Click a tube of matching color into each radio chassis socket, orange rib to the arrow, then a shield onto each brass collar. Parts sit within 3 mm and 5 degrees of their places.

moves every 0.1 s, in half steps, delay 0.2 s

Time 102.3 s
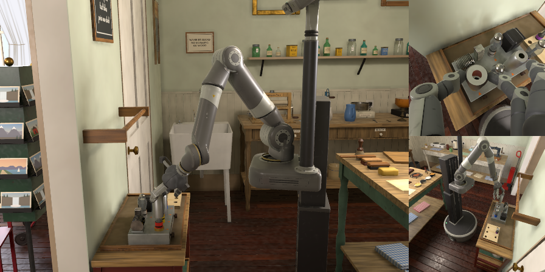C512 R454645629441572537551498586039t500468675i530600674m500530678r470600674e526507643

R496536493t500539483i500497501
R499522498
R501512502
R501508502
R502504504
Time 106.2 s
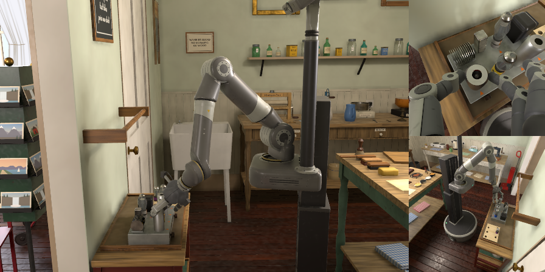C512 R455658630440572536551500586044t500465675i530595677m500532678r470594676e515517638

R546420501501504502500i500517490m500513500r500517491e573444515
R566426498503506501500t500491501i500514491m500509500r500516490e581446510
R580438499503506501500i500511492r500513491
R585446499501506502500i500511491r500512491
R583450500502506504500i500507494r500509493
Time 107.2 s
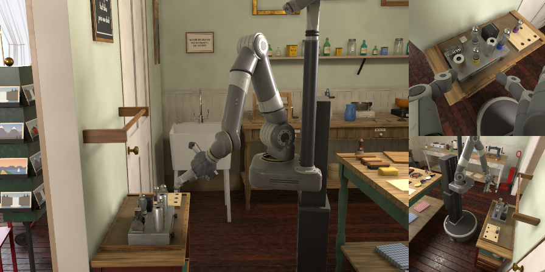C512 R484628630441570540556500583075t500450676i530623659m500548678r470625657e552495644

R500500500
hold
hold
hold
hold
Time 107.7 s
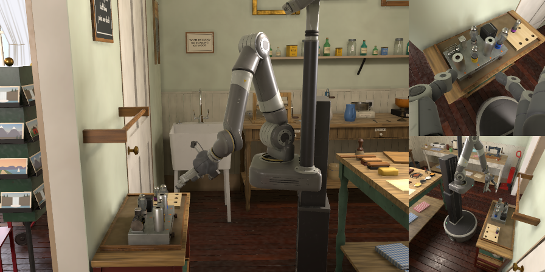C512 R485628630441569541557500582075t500450676i530623659m500548678r470625657e552495644

hold
hold
hold
hold
hold
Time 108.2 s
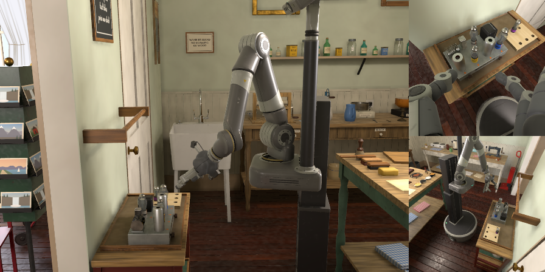C512 R485628630441569541557500582075t500450676i530623659m500548678r470625657e552495644

hold
hold
hold
hold
hold
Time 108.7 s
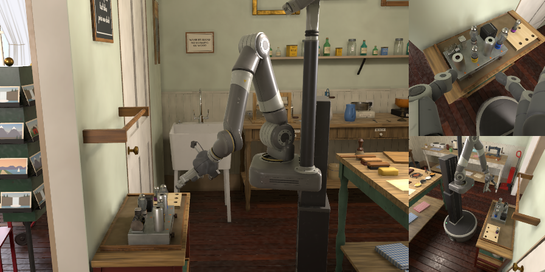C512 R485628630441569541557500582075t500450676i530623659m500548678r470625657e552495644

done
